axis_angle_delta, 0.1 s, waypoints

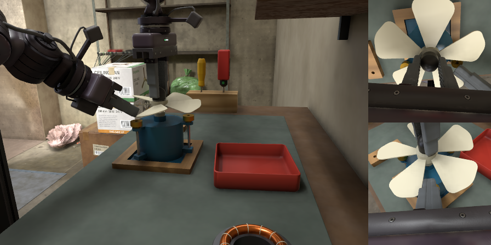R 418 -56 986, 47 67 -57, 82 -58 0, 0. L 459 3 1016, 0 0 -100, -19 -98 0, 28. Base. Camera 656 -604 1131, -22 93 -29, 98 22 -3

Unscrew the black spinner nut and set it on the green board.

right position: 0.0 0.0 0.0; rotation: -0.61 0.11 -0.79 0.3; gripper: 0.0
left position: 0.0 0.0 -0.4; rotation: -0.01 -0.02 1.00 13.5; gripper: 3.8
base: 0.0 0.0 0.0
